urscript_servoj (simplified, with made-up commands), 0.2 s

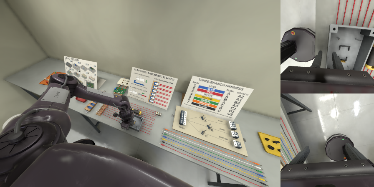R joints 65 130 -107 133 -52 -11 4, 136 -449 161, 0 0 -100, -99 12 0, 110. L joints 71 51 -115 105 -54 -21 51, 357 225 33, 0 0 -100, 100 2 0, 30. Torso joints 829. Base. Head 23 49. Camera 125 29 758, 61 26 -75, 39 -92 0
right: servoj([1.1417, 2.2632, -1.8654, 2.3277, -0.9152, -0.1998, 0.0694])
right: rq_move(0)
left: servoj([1.2404, 0.8934, -1.9996, 1.8363, -0.9394, -0.3665, 0.8866])
left: rq_move(186)
set_torso([0.829])
set_base([0.000, 0.000, 0.0000])
set_head([0.4005, 0.8492])

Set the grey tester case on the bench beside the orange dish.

left: rq_move(248)
